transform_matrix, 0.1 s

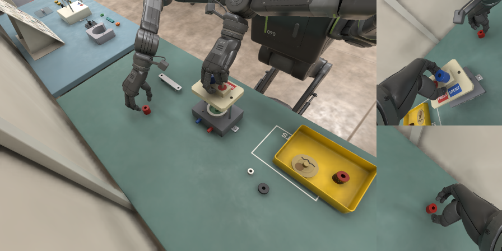R 636 -233 54, 0 0 -100, 100 -1 0, 40, tips 15 19 124, 24 73 125, 6 74 125, -10 41 66, -21 39 59. L 470 -3 170, 1 10 -99, -100 1 -1, 32, tips 15 -23 124, 24 -71 125, 7 -71 125, -10 -43 56, -22 -41 51. Base. Camera 795 287 606, -31 -47 -83, -71 69 -13
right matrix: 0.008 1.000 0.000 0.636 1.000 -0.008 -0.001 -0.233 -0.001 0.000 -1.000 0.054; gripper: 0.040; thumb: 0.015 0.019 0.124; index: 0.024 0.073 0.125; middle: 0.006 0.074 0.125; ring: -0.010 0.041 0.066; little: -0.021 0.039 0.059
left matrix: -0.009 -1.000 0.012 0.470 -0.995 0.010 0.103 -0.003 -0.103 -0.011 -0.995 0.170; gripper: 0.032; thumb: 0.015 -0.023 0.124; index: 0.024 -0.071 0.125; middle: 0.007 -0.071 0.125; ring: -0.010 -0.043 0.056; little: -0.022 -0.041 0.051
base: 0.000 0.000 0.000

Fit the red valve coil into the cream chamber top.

right matrix: 0.009 1.000 0.001 0.635 1.000 -0.009 -0.001 -0.232 -0.001 0.001 -1.000 0.052; gripper: 0.031; thumb: 0.015 0.021 0.124; index: 0.024 0.072 0.125; middle: 0.006 0.073 0.125; ring: -0.010 0.041 0.067; little: -0.021 0.039 0.060
left matrix: -0.008 -1.000 0.013 0.470 -0.995 0.010 0.102 -0.003 -0.103 -0.012 -0.995 0.171; gripper: 0.018; thumb: 0.018 -0.053 0.115; index: 0.022 -0.055 0.121; middle: 0.006 -0.057 0.120; ring: -0.010 -0.043 0.055; little: -0.021 -0.041 0.051
